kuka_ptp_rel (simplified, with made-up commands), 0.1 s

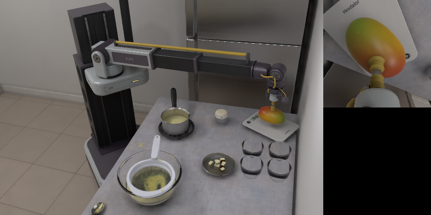R joints -35 94 224 246 0 -94 35, 830 538 116, 0 0 -100, 0 -100 0, 0. Torso joints 528. Camera 1809 -412 1031, -77 31 -56, 42 90 -8

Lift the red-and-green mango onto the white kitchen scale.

PTP_REL {A1 -0.05, A2 -0.45, A3 0.8, A4 0.7, A5 0.00, A6 0.45, A7 0.05}
